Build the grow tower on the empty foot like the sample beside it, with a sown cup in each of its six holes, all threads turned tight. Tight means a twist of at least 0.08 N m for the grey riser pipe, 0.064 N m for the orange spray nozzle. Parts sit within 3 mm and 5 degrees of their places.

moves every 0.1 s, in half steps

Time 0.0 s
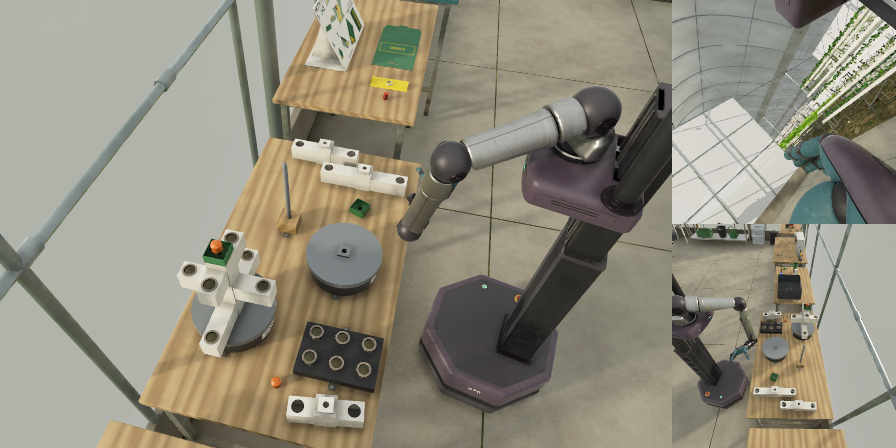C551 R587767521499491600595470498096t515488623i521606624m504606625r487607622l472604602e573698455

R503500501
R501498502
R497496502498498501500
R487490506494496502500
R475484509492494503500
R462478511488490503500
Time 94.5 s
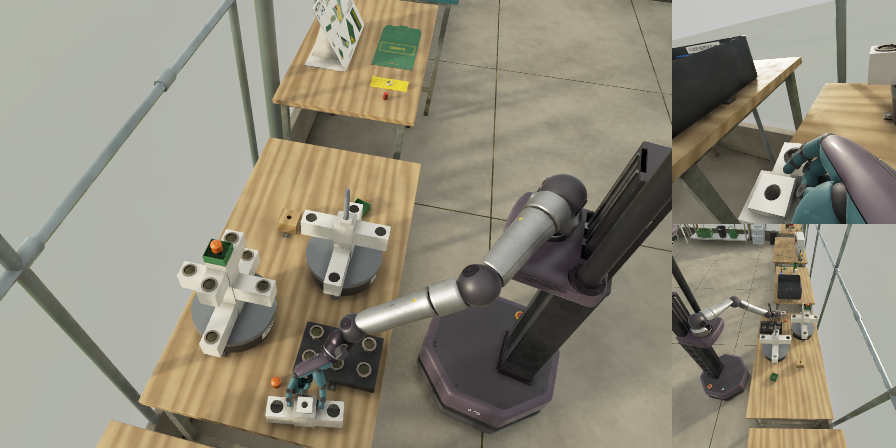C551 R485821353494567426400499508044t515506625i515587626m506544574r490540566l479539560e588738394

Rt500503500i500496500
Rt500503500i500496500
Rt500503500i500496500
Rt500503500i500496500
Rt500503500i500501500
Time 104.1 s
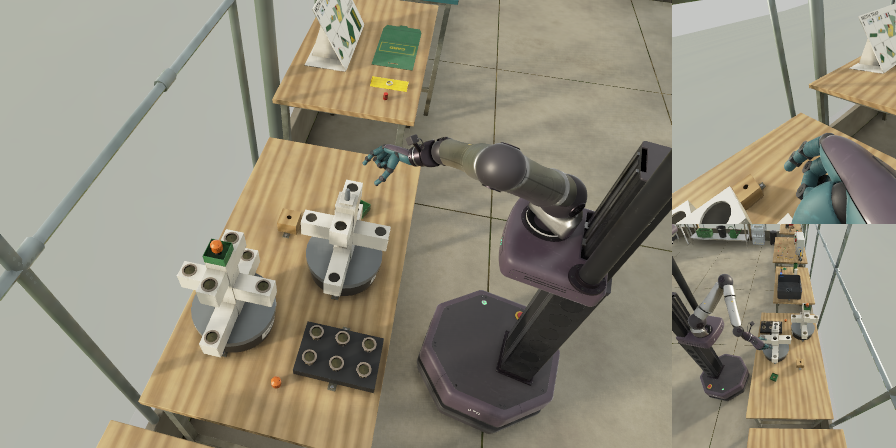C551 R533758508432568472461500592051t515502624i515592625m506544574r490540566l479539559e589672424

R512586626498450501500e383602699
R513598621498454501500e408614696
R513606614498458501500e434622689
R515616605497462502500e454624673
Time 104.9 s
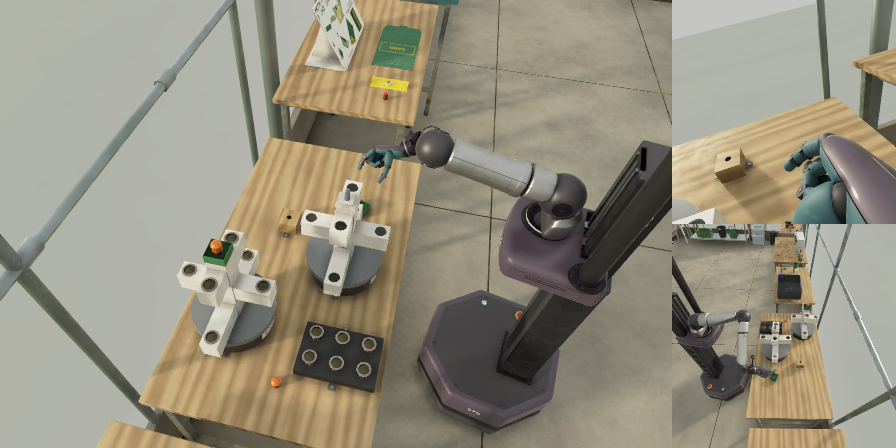C551 R536793539449567446428500569051t515502624i515592625m506544574r490540566l479539559e569708477

R505644554498480501500e523630603
R502644542498482501500
R499640527498482501500
R496618515499484503500
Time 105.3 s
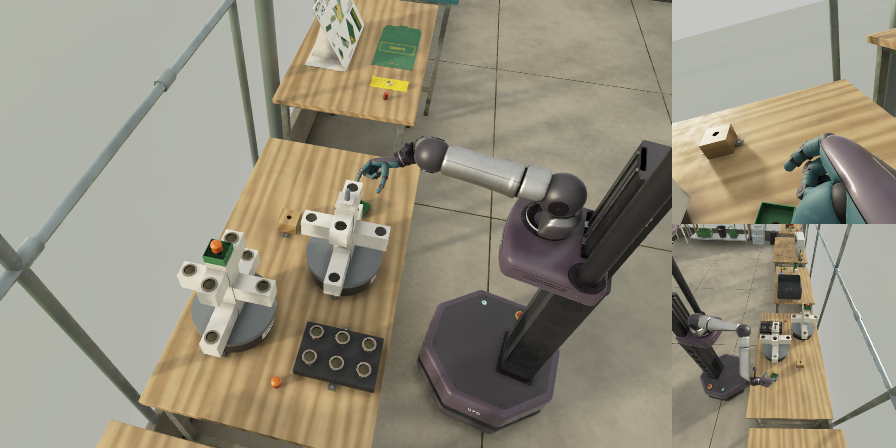C551 R536815546454565440421501561051t515502624i515592625m506544574r490540566l479539559e573727492

R493588504499488503500e524580532
R494552499
hold
hold
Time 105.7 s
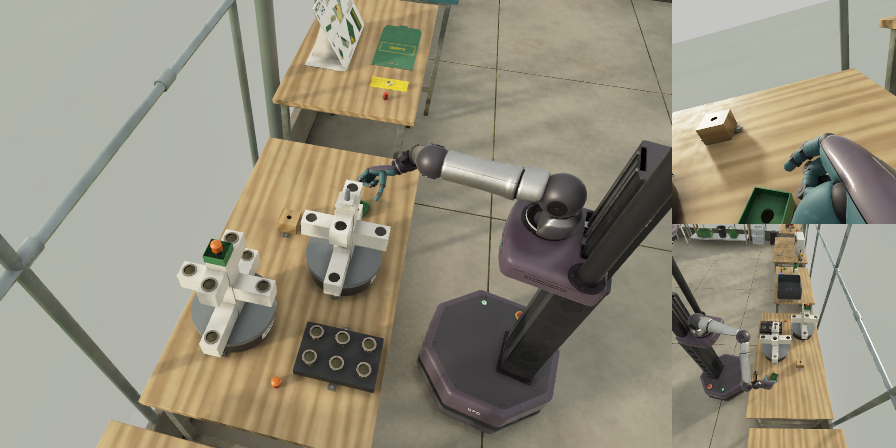C551 R535824546456565438418500558051t515502624i515592625m506544574r490540566l479539559e576737496

hold
hold
R497512495502498499500t500501500i500498500
R492526488t500506501i500493501m500500499r500500499
R487544480t500503500i500497500m500499500r500499500
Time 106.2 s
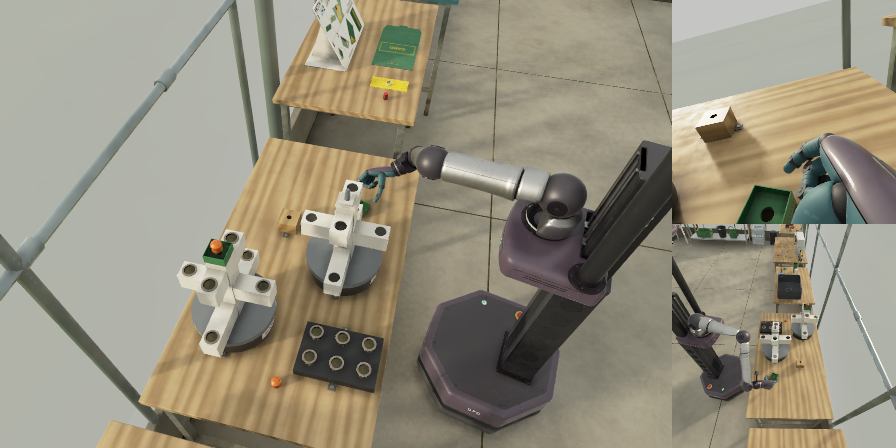C551 R535826545457565438418500557046t515505625i515587626m506544574r490540566l479539559e576738496

R484552477t500506500i500494500m500500499r500500499
R484548477t500500499i500501500m500500501r500500501
R489540481t500499500i500502500
R493526486
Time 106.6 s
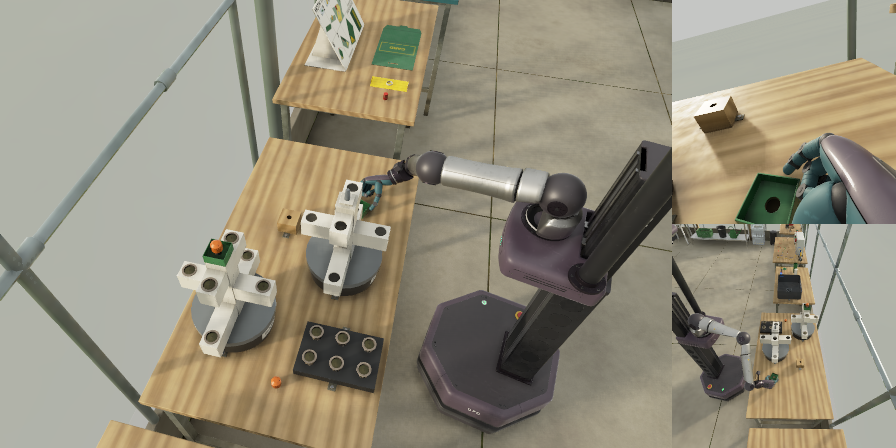C551 R532834542457566438418500557045t515506624i515587626m506544574r490540567l479539559e576743495

hold
hold
Rr500500499
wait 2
R500498500t500504500i500495500
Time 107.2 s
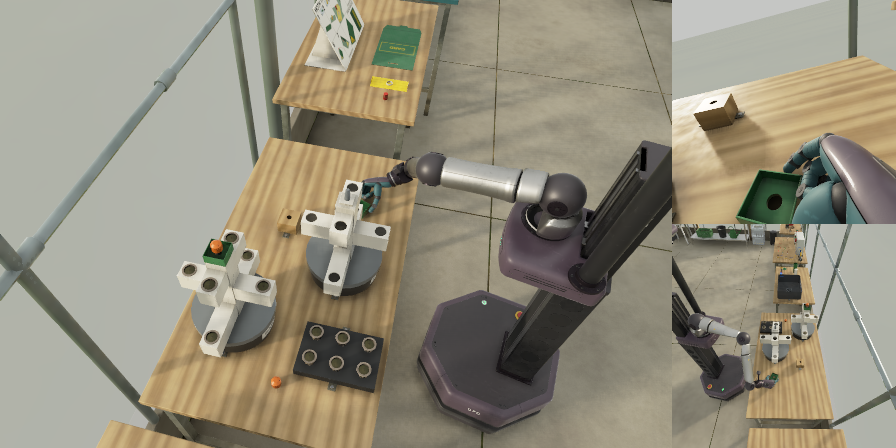C551 R532835541457566438418500557045t515506625i515588625m506544575r490540566l479539559e576744495

hold
Ri500495500
Rt500503500i500495500
Rt500503500i500495500
Rt500503500i500495500
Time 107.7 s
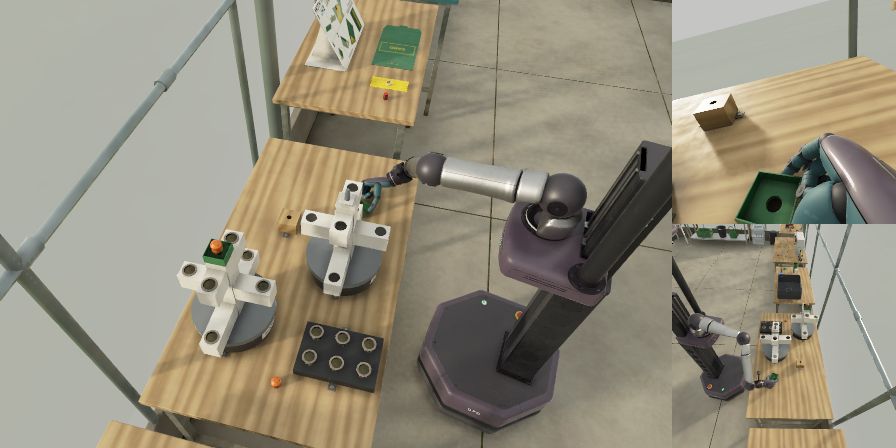C551 R532835541457566438418500557037t515510625i515580626m506544575r490540566l479539559e576744495

Rt500501500i500498500
Rt500506500i500494500m500500498r500500498l500500499
Rt500508499i501492499m500500497r500500497l501500497
Rm500500497r500500497
R501496497t501510499i501491499m500500497r500500497l501501497
R499476496500498500500m500500497r500500497
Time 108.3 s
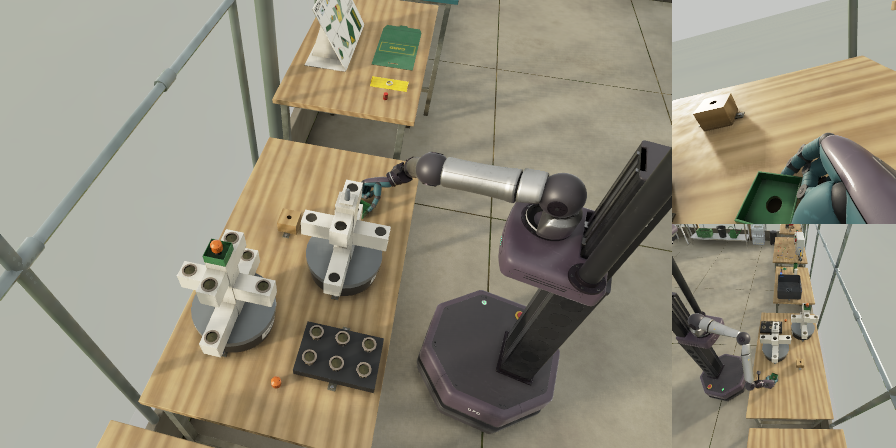C551 R532835541457566438418500557036t515511624i515579625m506544571r490540562l479539556e576744495

R496448493m500500497r500500497l500500498
R491410489500502500500m500500497r500500497l500500498e471434464
R483378485500510500500
R481356482500516500500m500500497r500501497l500501498
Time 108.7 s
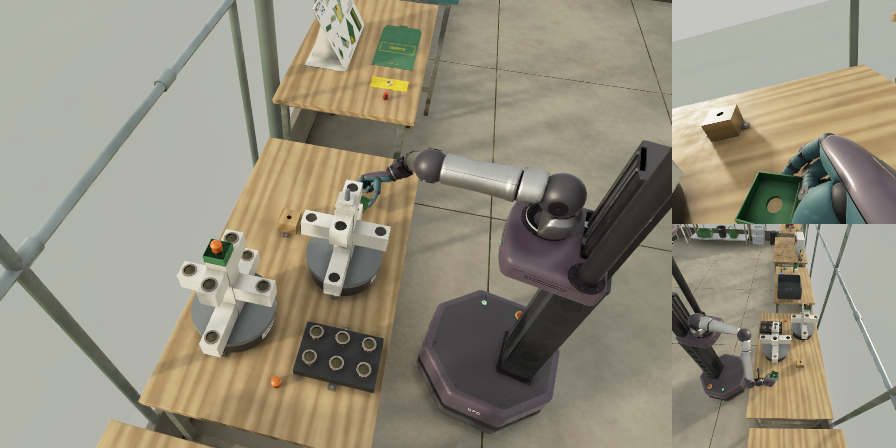C551 R530825540456566439418500558036t515511624i515579625m506544567r490540559l479540554e573736491

R477346479500520500500
R478344478500522500500m500500497l500501498e476372425
R478344474500522500500m500501498r499501499e484376419
R477346470500520500500e493380413
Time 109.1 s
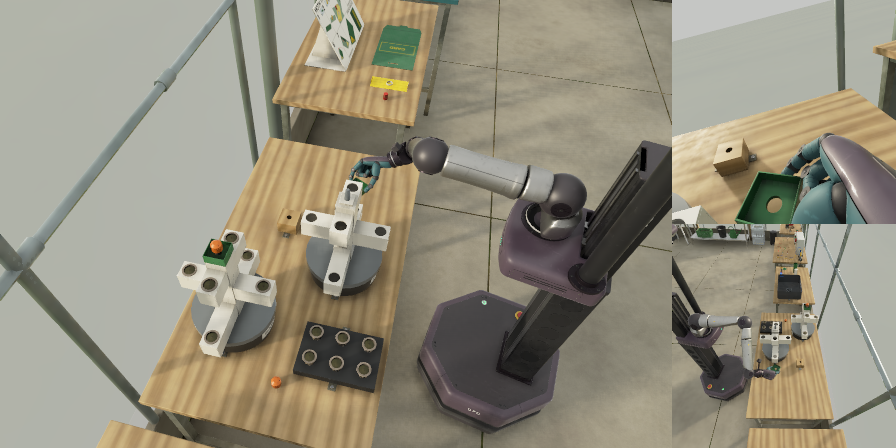C551 R526801537450566444425500567036t515511624i515579625m506544564r490541557l478541551e568716480

R478346467500518500500e503382414
R477346462498514501500m500501499r500502499l500501500e512384413
R478348457498512501500e520388412
R478350450e529392411
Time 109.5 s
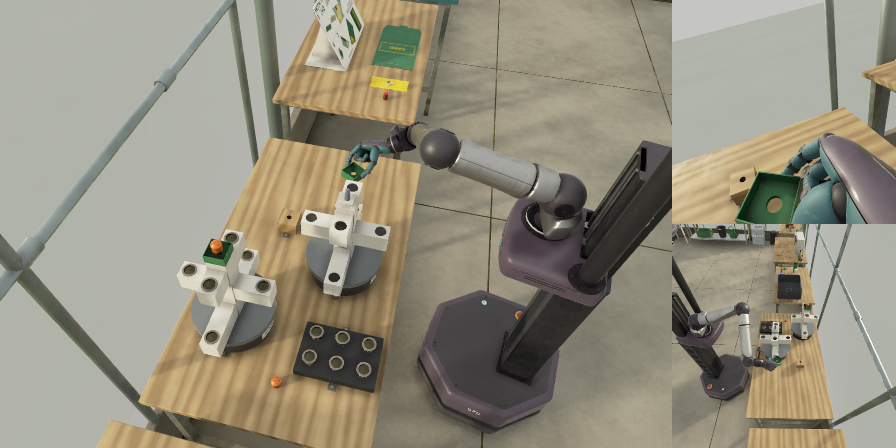C551 R522777532445566449432500573037t515511624i515579625m506545563r490543556l478542551e569697466

R478354442500504500500e538396412
R478358435500498500500e544402415
R479362425500494500500e549408419
R479370415500486500500e553416424
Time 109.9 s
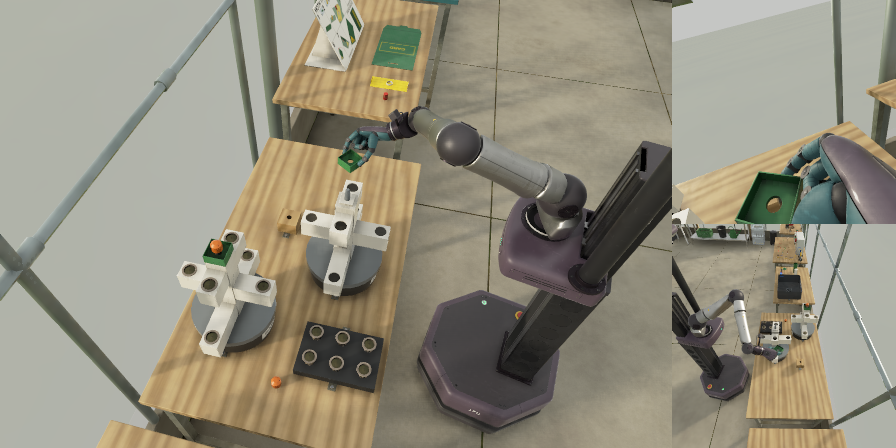C551 R519756522445566449432500574037t515511624i515579625m506546563r490543556l478542551e576682453

R480376405500478500500e555424432
R482390394500468500500e553436443
R483404384498460501500e549446451
R484426379498454501500e539460462
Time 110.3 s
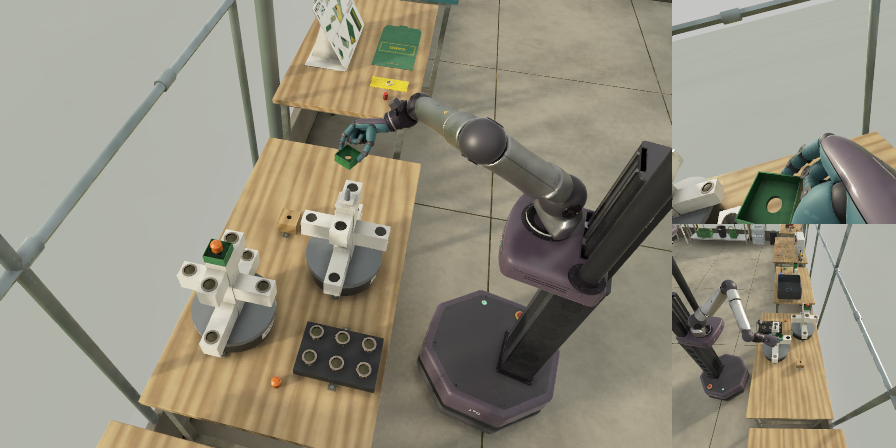C551 R516738506452566442423500564037t515511624i515579625m506546563r490543556l478542551e584671442

R488446378498450501500e530472473
R490468381500446500500
R492488387500446500500
R495508402500452500500
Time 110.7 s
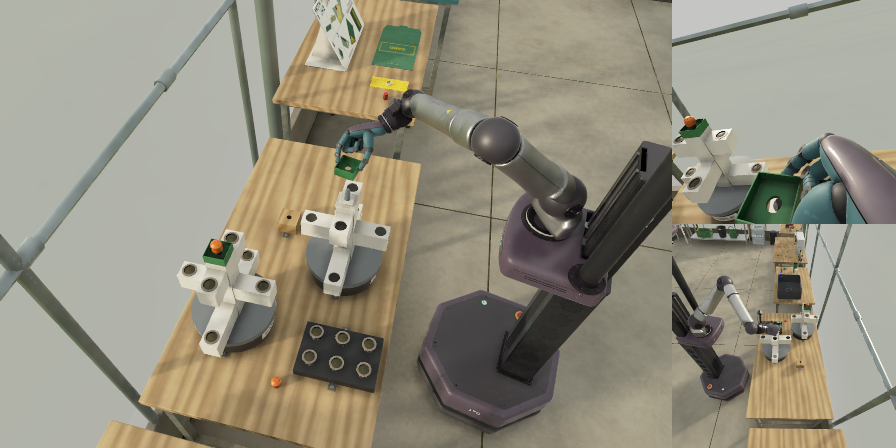C551 R514731487470566432409500540037t515511624i515579625m506546563r490543556l478542551e588667438

R498522422498462501500
R500522450498476501500
hold
R502504492500494500500
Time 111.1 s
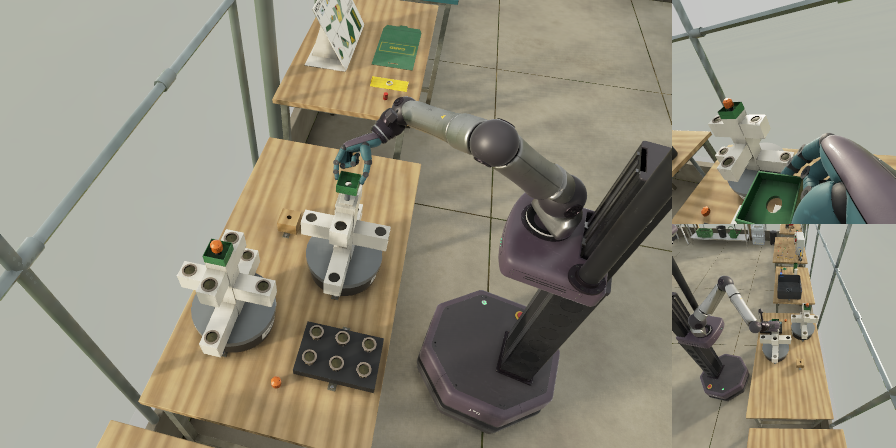C551 R514735477481566427403500525037t515511624i515579625m506546563r490543556l478542551e587668438

hold
R503500501
hold
R503500501
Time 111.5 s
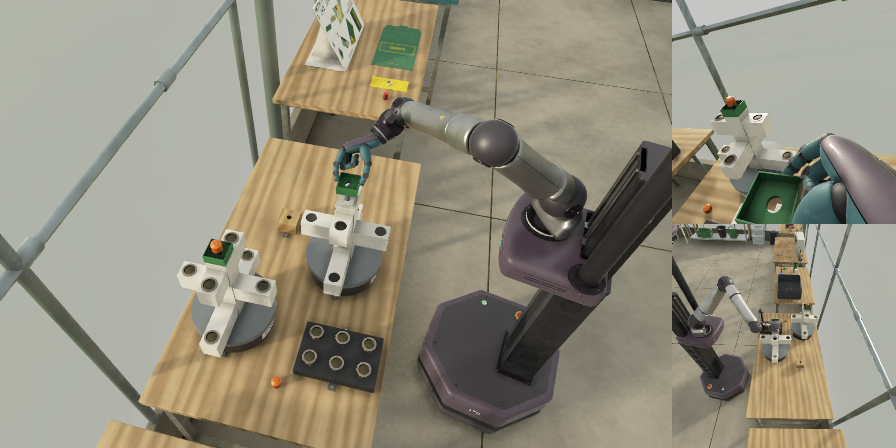C551 R514735476482566427403500524037t515511624i515579625m506546563r490543556l478542551e587668438

R502512503497500502500
R500526507
R500540507e476526511
R502548506498500501500e474530508
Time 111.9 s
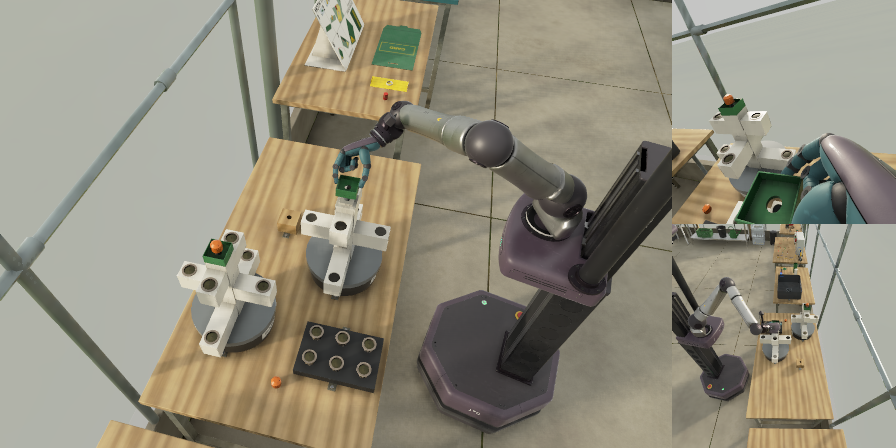C551 R513739477482565426403500524037t515511624i515579625m506546563r490543556l478542551e585670439

R504550502498500501500
R504550502
R504544502
R503538501
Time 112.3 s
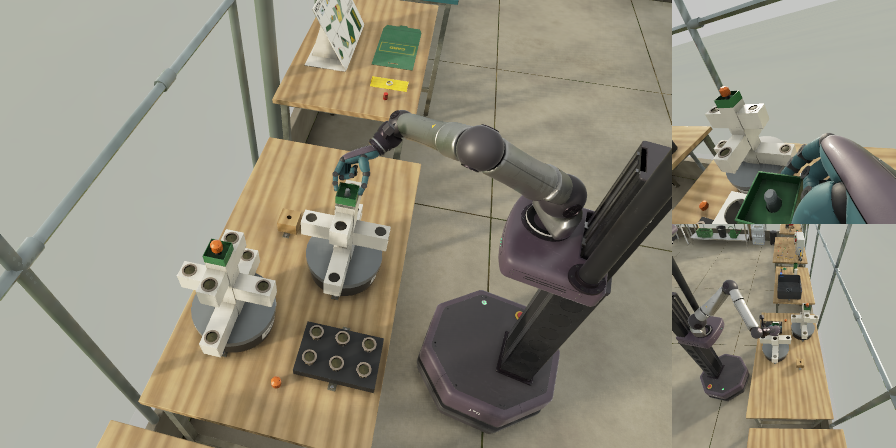C551 R513747477482564426403500524037t515511624i515579625m506546563r490543556l478542551e582674440

R503526501
hold
hold
hold
hold
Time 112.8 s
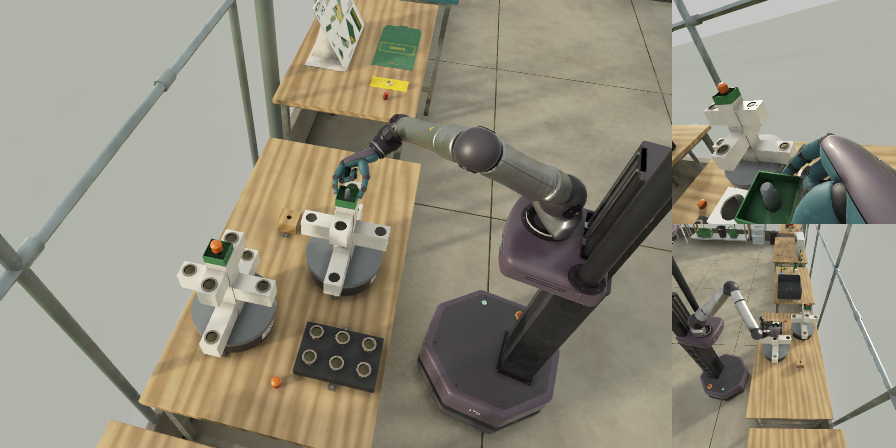C551 R513749477482564426403500524038t516510624i515580626m506546563r490543556l478542551e581676441

R503498501t500505500i500495500
Rt499500500i499500500
Rt500498500i500502500
Rt500496500i500504500
Rt500491500i501511500m500499503r500499502l500499501
Rt499493500i500509500m500499506r500497503l501498505
Rt499497500r500499505l500499503
